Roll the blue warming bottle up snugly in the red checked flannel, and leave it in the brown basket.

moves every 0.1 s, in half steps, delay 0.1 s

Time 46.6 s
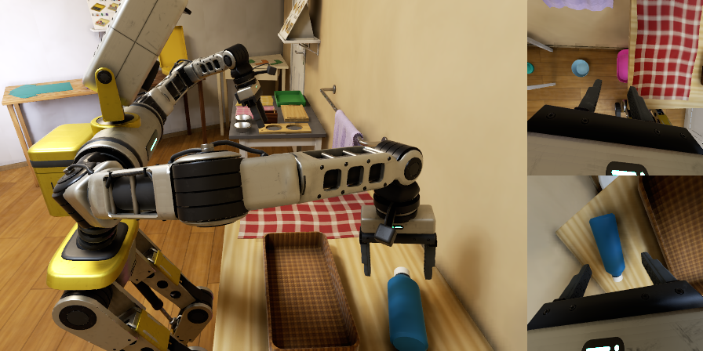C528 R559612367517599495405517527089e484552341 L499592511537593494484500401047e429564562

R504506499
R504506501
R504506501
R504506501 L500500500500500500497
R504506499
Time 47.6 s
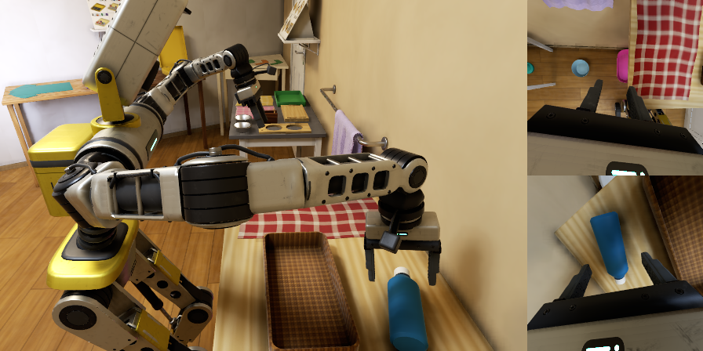C528 R561615367516598495405517528089e486554343 L499592511537593494484500401044e429564562

R502504499
R502506499
R502506501
R502504501
R502502501
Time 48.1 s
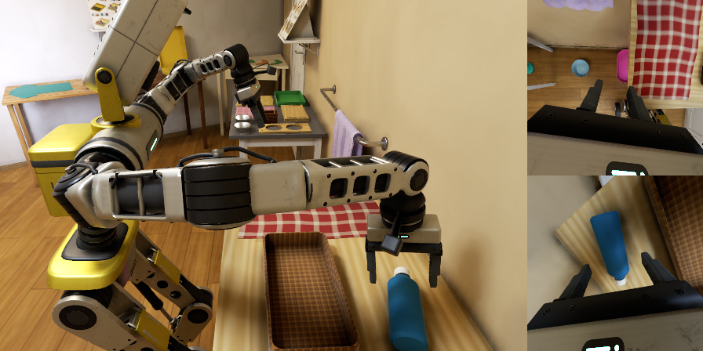C528 R562617367516599495405517527089e486555343 L499592511537593494484500401044e429564562

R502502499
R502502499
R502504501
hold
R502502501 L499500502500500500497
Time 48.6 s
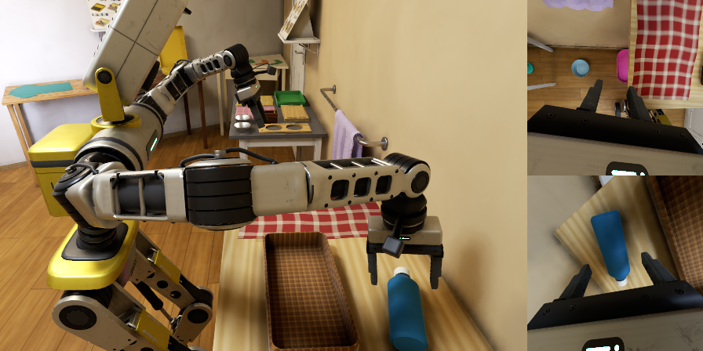C528 R562618367516599495405517527089e487555344 L499592511537593494484500401044e429564562

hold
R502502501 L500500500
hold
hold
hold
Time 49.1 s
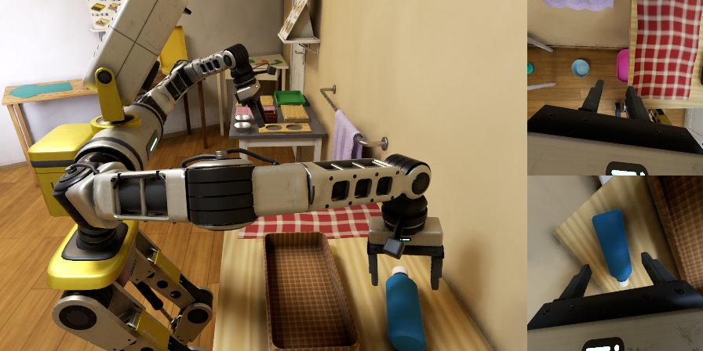C528 R563618367516599495405517527089e487555344 L499592512537593494484500401041e429564562

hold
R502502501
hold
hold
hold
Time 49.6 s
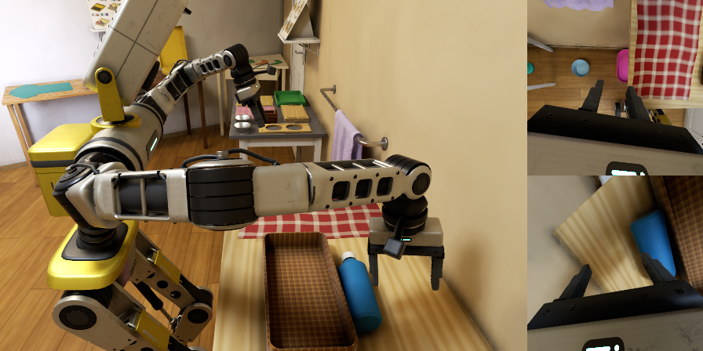C528 R563618367516599495405517527089e487556344 L499592511537593494484500401041e429564562

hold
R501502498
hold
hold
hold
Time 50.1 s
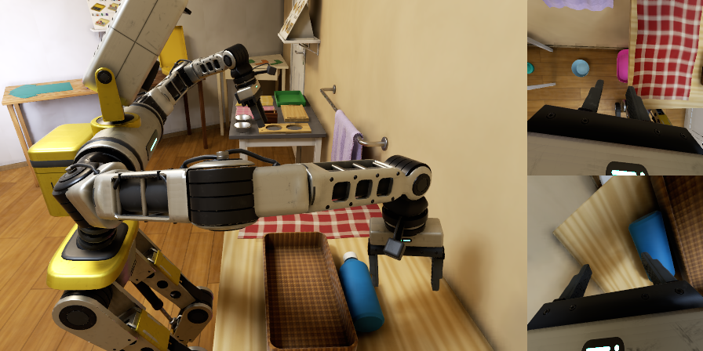C528 R563619367516599495405517527089e487556344 L499592511537593494484500401041e429564562

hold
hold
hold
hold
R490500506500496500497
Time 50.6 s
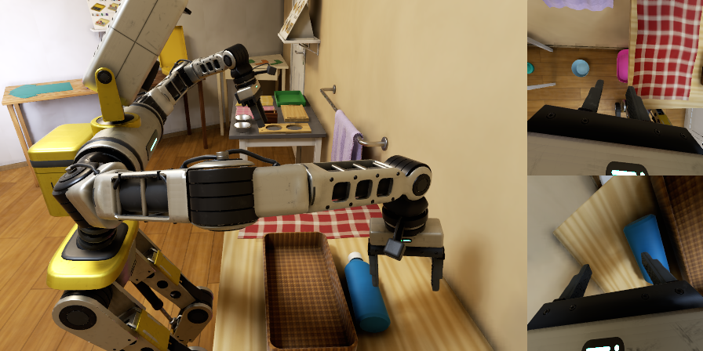C528 R563619367516599495405517527089e487556344 L499592511537593494484500401041e429564562

R478500513500492500500
R459500522500486500494
R444500531500480500488
R437500535500476500500e470484467
R439500535502478501500e472486472
